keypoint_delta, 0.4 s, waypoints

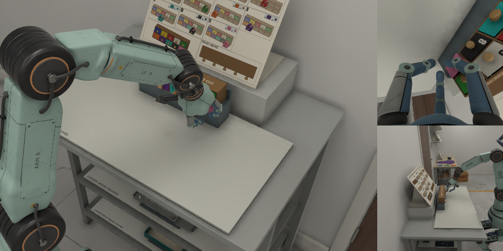R 67 848 910, 24 89 38, 50 -45 74, 23, tips 0 -19 146, 17 10 147, -17 10 147. Base. Camera 1732, 2 70 72, 100 -3 0

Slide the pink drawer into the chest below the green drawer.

R505500508503499502498503496t500500500i500500500m500500500 B500500500
